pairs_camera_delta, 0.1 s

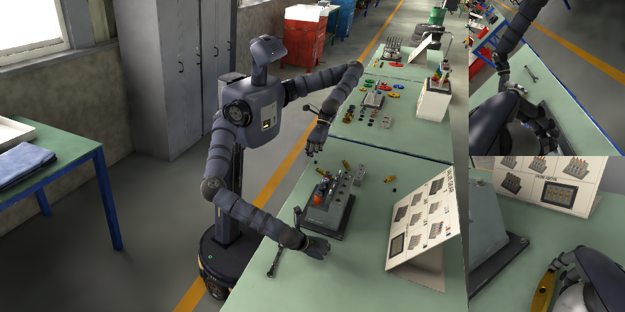R 307 346 1274, 10 39 91, 98 13 -17, 58, tips 15 -1 124, 15 99 125, 7 45 63, -10 42 56, -22 42 51. L 342 -11 1489, -3 85 53, 56 -43 71, 0, tips 15 -43 124, 24 -52 125, 6 -51 125, -10 -41 60, -21 -40 55. Base. Camera 1823, 3 -85 -53

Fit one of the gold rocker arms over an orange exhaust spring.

R: position x=+0 y=+4 z=+2 rotation rx=-0.1 ry=+0.0 rz=+0.0 grip=-15 thumb thumb_x=+0 thumb_y=+11 thumb_z=+1 index index_x=+0 index_y=-10 index_z=+2 middle middle_x=+0 middle_y=+0 middle_z=+1 ring ring_x=-1 ring_y=-1 ring_z=+1 little little_x=+0 little_y=+0 little_z=+1 | L: position x=+0 y=+0 z=+0 thumb thumb_x=+1 thumb_y=-3 thumb_z=-1 index index_x=+0 index_y=+2 index_z=-1 middle middle_x=+0 middle_y=+2 middle_z=-1 ring ring_x=+0 ring_y=+0 ring_z=+0 little little_x=+0 little_y=+0 little_z=+0 | base forward=+0 left=+0 turn_left=+0.0
